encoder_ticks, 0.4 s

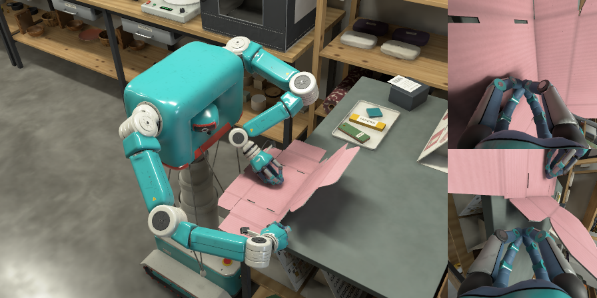R joints 49 39 -26 62 110 -88 -36, 537 -199 43, -13 85 -51, 66 46 60, 3, tips 0 -8 124, 7 0 124, 0 8 124, -8 0 124. L joints 91 13 -101 117 35 -102 -13, 398 8 16, 77 5 -63, 48 60 64, 0, tips 0 7 122, 9 0 121, 0 -4 119, -9 0 123. Torso joints 369. Base. Camera 1015 -1046 1206, -48 59 -65, 80 59 -6
2607,2489,1749,2751,3294,1045,1635,3,0,-8,124,7,0,124,0,8,124,-8,0,124,3078,2198,903,3375,2444,890,1904,0,0,7,122,9,0,121,0,-4,119,-9,0,123,369,0,0,2048

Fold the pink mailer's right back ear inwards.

2537,2507,1756,2922,3268,1125,1745,0,0,-1,121,-3,0,120,0,-2,120,2,0,120,3074,2196,897,3371,2443,896,1904,0,0,3,121,8,0,121,0,-7,120,-4,0,121,368,0,0,2048
